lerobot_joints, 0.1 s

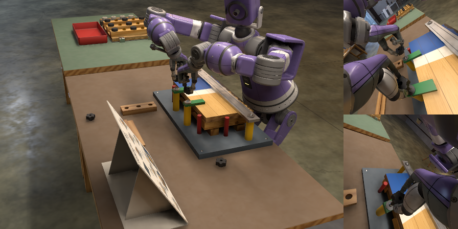R joints 138 40 -102 119 130 -109 -131, 330 -164 198, 0 0 -100, -86 -50 0, 18, tips 15 24 124, 15 68 125, 6 46 63, -11 43 56. L joints 131 40 -94 124 105 -51 -7, 368 -18 197, 0 0 -100, 0 100 0, 17, tips 15 -25 124, 15 -68 125, 6 -45 62, -10 -43 56. Torso joints 401. Base. Camera 1250 1177 847, -49 -74 -46, -83 55 0
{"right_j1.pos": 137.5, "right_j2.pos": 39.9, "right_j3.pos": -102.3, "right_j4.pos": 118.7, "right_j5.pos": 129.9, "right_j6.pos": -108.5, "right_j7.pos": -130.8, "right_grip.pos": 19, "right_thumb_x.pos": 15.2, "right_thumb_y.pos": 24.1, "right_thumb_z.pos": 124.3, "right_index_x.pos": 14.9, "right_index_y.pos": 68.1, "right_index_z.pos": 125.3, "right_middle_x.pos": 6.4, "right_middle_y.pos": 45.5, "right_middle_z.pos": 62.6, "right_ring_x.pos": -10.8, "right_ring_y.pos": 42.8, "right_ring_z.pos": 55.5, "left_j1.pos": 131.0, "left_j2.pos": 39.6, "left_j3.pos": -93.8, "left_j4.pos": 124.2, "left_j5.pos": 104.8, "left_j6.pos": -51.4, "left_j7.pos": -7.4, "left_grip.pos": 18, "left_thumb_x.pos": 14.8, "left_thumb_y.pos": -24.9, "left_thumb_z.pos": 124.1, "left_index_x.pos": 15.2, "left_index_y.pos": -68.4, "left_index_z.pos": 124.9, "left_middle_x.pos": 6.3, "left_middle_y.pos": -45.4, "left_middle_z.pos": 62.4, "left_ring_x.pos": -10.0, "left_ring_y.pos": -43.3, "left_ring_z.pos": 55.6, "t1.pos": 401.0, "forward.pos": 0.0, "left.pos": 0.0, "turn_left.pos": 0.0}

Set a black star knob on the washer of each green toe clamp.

{"right_j1.pos": 137.7, "right_j2.pos": 39.8, "right_j3.pos": -103.0, "right_j4.pos": 118.9, "right_j5.pos": 129.7, "right_j6.pos": -107.9, "right_j7.pos": -131.1, "right_grip.pos": 3, "right_thumb_x.pos": 16.0, "right_thumb_y.pos": 35.4, "right_thumb_z.pos": 122.0, "right_index_x.pos": 16.7, "right_index_y.pos": 57.1, "right_index_z.pos": 123.2, "right_middle_x.pos": 6.4, "right_middle_y.pos": 45.5, "right_middle_z.pos": 62.5, "right_ring_x.pos": -10.8, "right_ring_y.pos": 42.8, "right_ring_z.pos": 55.4, "left_j1.pos": 130.7, "left_j2.pos": 39.7, "left_j3.pos": -94.1, "left_j4.pos": 124.3, "left_j5.pos": 104.3, "left_j6.pos": -51.1, "left_j7.pos": -7.3, "left_grip.pos": 2, "left_thumb_x.pos": 16.2, "left_thumb_y.pos": -34.7, "left_thumb_z.pos": 122.0, "left_index_x.pos": 16.3, "left_index_y.pos": -59.6, "left_index_z.pos": 122.7, "left_middle_x.pos": 6.3, "left_middle_y.pos": -45.4, "left_middle_z.pos": 62.3, "left_ring_x.pos": -9.9, "left_ring_y.pos": -43.3, "left_ring_z.pos": 55.5, "t1.pos": 400.6, "forward.pos": 0.0, "left.pos": 0.0, "turn_left.pos": 0.0}
